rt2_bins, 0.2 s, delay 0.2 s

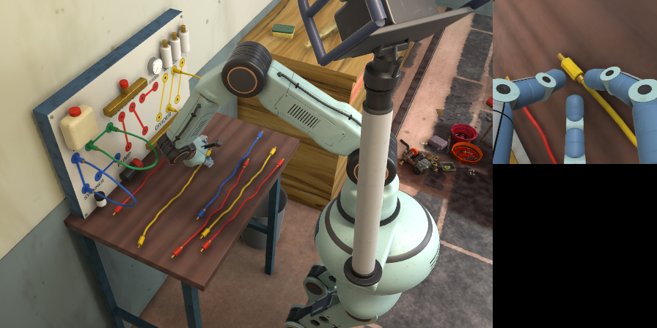R 510 -54 873, 8 -69 -72, -7 71 -70, 20, tips 0 -18 147, 16 9 146, -15 9 147. Base. Camera -132 911 1948, 32 -64 -70, -89 -45 1

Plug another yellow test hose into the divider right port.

0 128 126 123 127 127 128 218 128 128 128 128 128 128 128 128 128 128 128 128
